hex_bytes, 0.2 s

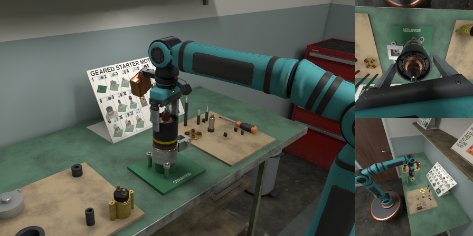R -21 459 920, 0 100 0, -53 0 -85, 96. Base. Camera 654, 2 44 90, 100 -4 0

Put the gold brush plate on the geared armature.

7FE8057B48008008001FA800800800
